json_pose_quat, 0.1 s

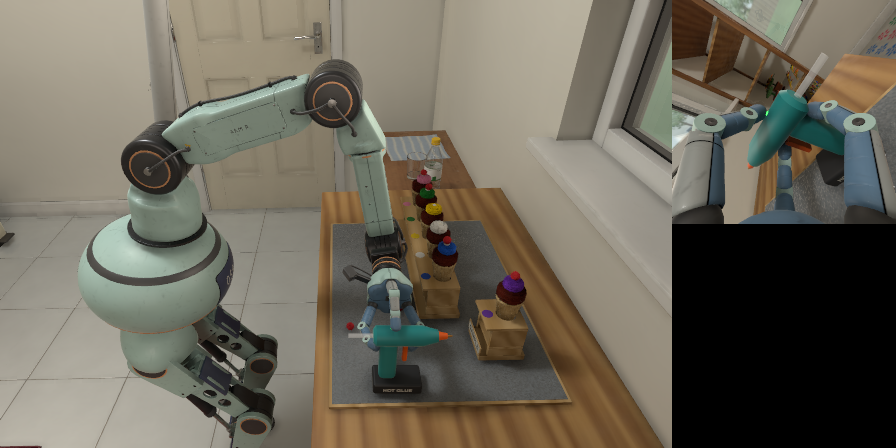R 409 -302 882, -4 -100 -6, -1 6 -100, 53, tips 0 -31 146, 32 18 146, -30 19 147. Base. Camera 305 -843 1487, 1 83 -56, 100 -3 -3
{"arm": {"position": [0.409, -0.302, 0.882], "rotation": [0.018, -0.013, -0.727, 0.686], "gripper": 0.053, "thumb": [0.000, -0.031, 0.146], "index": [0.032, 0.018, 0.146], "middle": [-0.030, 0.019, 0.147]}, "base": [0.000, 0.000, 0.000]}

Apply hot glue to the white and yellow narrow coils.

{"arm": {"position": [0.409, -0.301, 0.881], "rotation": [0.017, -0.011, -0.728, 0.685], "gripper": 0.050, "index": [0.031, 0.018, 0.146]}}
